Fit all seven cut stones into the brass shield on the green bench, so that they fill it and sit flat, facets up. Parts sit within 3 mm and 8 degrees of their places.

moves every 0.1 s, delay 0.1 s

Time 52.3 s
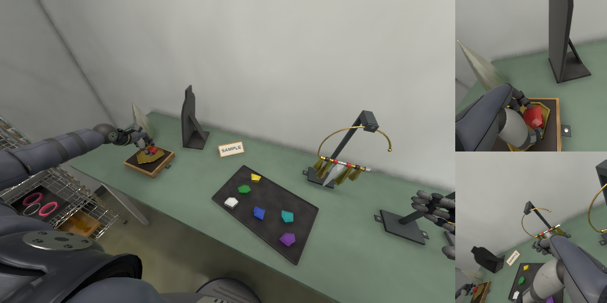C544 R588565276417528548553516583096t515488623i521606624m504606625r487607622l472604602e605601172 L406628383528596503515499401023t515479624i515428625m506456566r490458559l479460553e372561283

L493499507500467500500
L494499506500466500500
L494499505500466501500
L495500504500467501500
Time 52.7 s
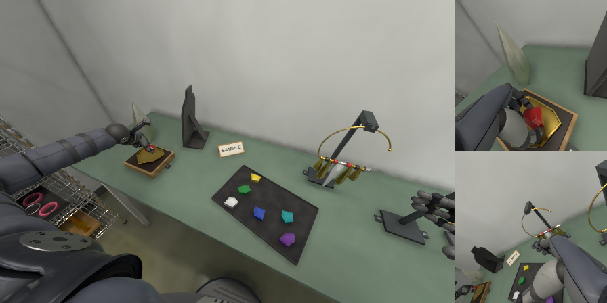C544 R588565276417528548553516583096t515488623i521606624m504606625r487607622l472604602e605601172 L403628387523596516559499419023t515479624i515428625m506456566r490458559l479460553e374566286

L495500504500467500500
L496501503500467500500
L496501501499466500500t502494499e523523522
L497502500499466500500e525520524
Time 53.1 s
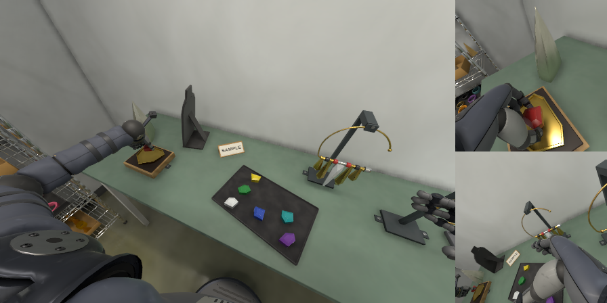C544 R588565276417528548553516583096t515488623i521606624m504606625r487607622l472604602e605601172 L400627389513596525590499456023t515479624i515428625m506456566r490458559l479460553e380577293

L497503500499468501500
L498506500499471501500
L498508499499475500500t499494499
L499509499500483500500
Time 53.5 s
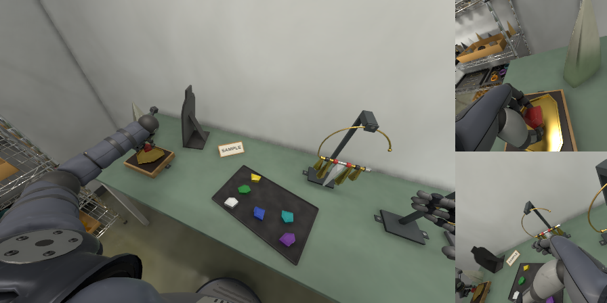C544 R588566276417528548553516583096t515488623i521606624m504606625r487607622l472604602e605601172 L398629389500596528600500502023t516479624i515428625m506456566r490458559l479460553e391585302

L499507499500490500500
L499503499500495500500
hold
hold
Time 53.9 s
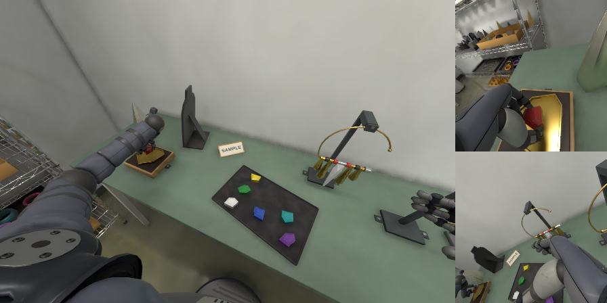C544 R588565276417528548553516583096t515488623i521606624m504606625r487607622l472604602e605601172 L397632388495596527598499520022t515479624i515428625m506456566r490458559l479460553e396588305

L500501500
L499504499500501501500
L498508498
L499510499500501501500
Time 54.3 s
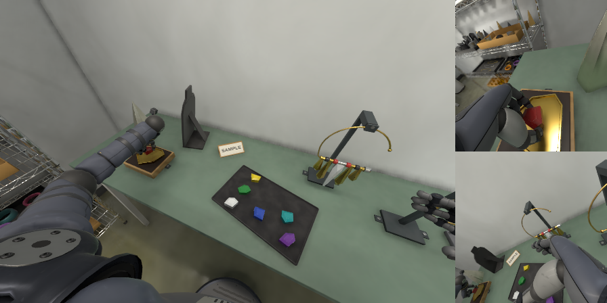C544 R588566276417528548553516583096t515488623i521606624m504606625r487607622l472604602e605601172 L397633388494596527598500520022t515479624i515428625m506456566r490458559l479460553e396589305

L500511499
L500511500
L500509500
L500507500
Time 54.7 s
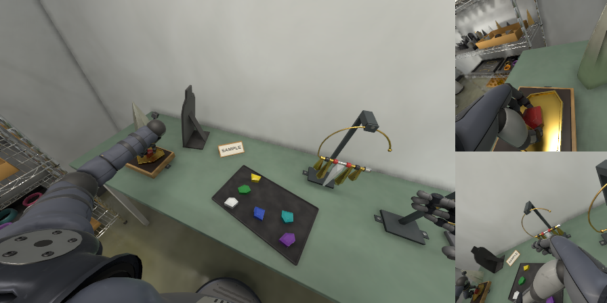C544 R588565276417528548553516583096t515488623i521606624m504606625r487607622l472604602e605601172 L397637388494596527598501519022t515479624i515428625m506456566r490458559l479460553e396590305

L500504500
L500502500
hold
hold
Lt500496500i501505499
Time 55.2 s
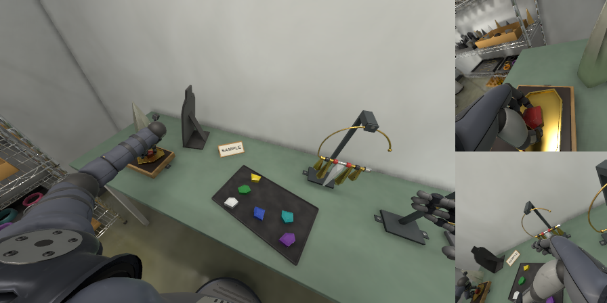C544 R588565276417528548553516583096t515488623i521606624m504606625r487607622l472604602e605601172 L397639388494596527598501519022t515479624i515428625m506456566r490458559l479460553e397591304

Lt500499500i500502500
L501500499t500501500i500499500
Lt500502500i500498500
Lt500503500i500497500
